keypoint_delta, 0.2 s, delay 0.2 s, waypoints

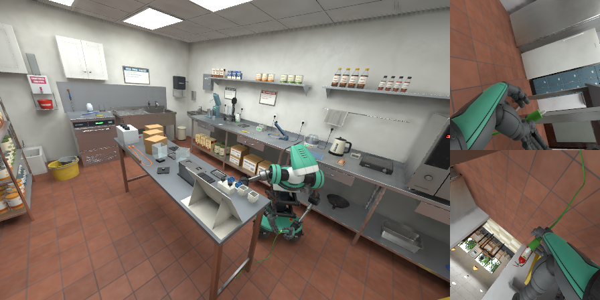R 600 1169 1121, 57 -37 -73, 13 92 -37, 96, tips 15 -36 106, 21 130 107, 4 130 109, -12 132 104, -31 125 83. L 663 1236 1107, -97 -20 -13, -6 -34 94, 35, tips 15 -22 124, 24 -72 125, 6 -72 125, -10 -40 66, -22 -39 59. Base. Camera 1679, 4 38 92, 100 -9 0

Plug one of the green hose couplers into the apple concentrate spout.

R500498500502502499500503500t500500500i500500500m480495499r522499497l500501500 L486498500499498504499502496t500501499i500500500m500500500r500500500l500498499 B499500500
